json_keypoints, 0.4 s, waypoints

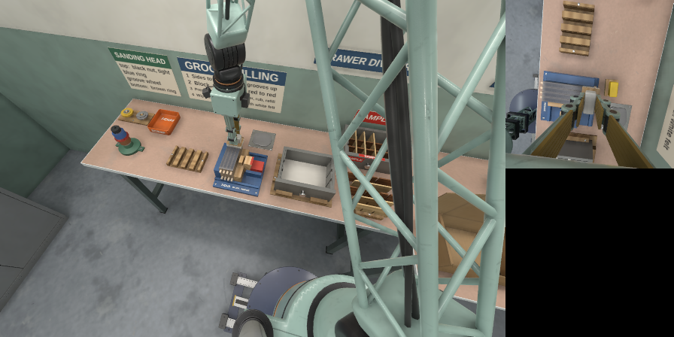R 554 421 134, 0 0 -100, 100 0 0, 24. Camera 47 226 761, 51 12 -85, 23 -97 0
{"arm": {"points": [554.3, 421.3, 253.8, 531.7, 421.6, 133.9, 576.2, 421.4, 133.8]}}

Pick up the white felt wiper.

{"arm": {"points": [535.3, 421.9, 249.3, 520.4, 422.0, 129.2, 552.0, 421.9, 129.4]}}
